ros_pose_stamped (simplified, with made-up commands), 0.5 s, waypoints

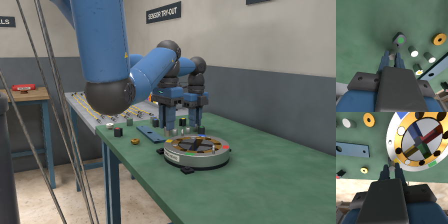R 369 -8 950, -1 0 -100, 15 -99 -1, 19. L 585 121 895, 0 0 -100, -100 -8 0, 19. Base. Camera -86 -719 1188, 53 82 -23, 84 -54 0
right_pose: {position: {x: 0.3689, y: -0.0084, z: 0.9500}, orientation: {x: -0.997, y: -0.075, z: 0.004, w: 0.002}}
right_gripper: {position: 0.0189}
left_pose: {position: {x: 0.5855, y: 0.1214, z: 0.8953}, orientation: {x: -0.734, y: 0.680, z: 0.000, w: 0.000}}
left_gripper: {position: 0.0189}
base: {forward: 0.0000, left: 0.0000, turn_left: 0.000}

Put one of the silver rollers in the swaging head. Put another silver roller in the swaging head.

right_pose: {position: {x: 0.4034, y: -0.0293, z: 0.9441}, orientation: {x: -0.996, y: -0.085, z: -0.002, w: -0.001}}
right_gripper: {position: 0.0000}
left_pose: {position: {x: 0.5858, y: 0.1214, z: 0.8949}, orientation: {x: -0.734, y: 0.680, z: -0.001, w: 0.001}}
left_gripper: {position: 0.0000}
